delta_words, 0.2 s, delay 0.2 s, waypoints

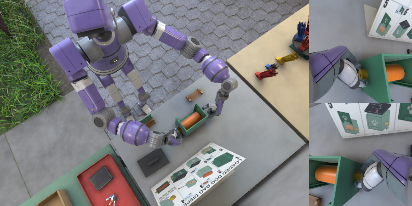R 51 1148 286, 32 56 77, 44 63 -64, 10, tips 15 30 124, 15 66 125, 6 45 63, -10 43 56. L 197 1148 386, -84 53 -10, -46 -60 65, 16, tips 15 -25 125, 15 -67 126, 6 -44 74, -10 -40 66. Base. Camera 2037, -7 93 37, 100 7 0

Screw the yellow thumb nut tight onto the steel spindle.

R right 3 away 3 tipaway 1 close 10t507539481i507465482m500500500r500500500 L down 1 tipaway 0 close 15t504460483i507538481m500500497r500500497 B500499500
